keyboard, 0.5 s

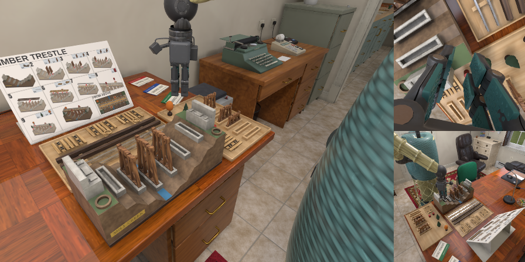R -40 300 648, -1 100 -1, 1 1 100, 24. Base. Camera 525, 3 58 81, 100 -4 0

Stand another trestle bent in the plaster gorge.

> d53 f4 w106 q20
